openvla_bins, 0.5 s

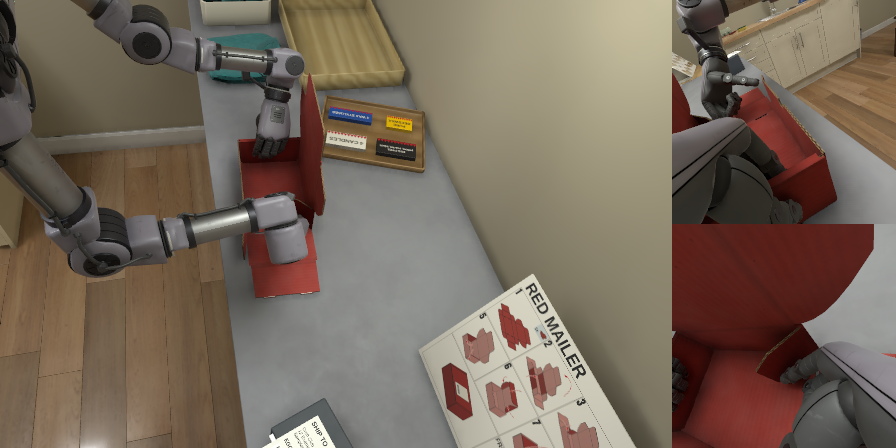R -143 -21 1158, -65 -31 70, 69 16 71, 71, tips 15 -13 123, 26 102 126, 5 44 74, -11 40 66, -27 38 60. L -199 -188 1278, -37 57 73, -12 -81 58, 3, tips 16 -36 124, 21 -54 126, 5 -54 125, -11 -54 121, -29 -52 109. Base. Camera 986, 12 -58 -80

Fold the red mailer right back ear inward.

122 153 108 130 118 114 188 128 128 128 128 130 127 128 128 128 128 128 128 128 128 128 128 128 128 128 128 128 0 128 128 128 128 128 128 128 128 128 128 128 128 128 128 128 128 128 128
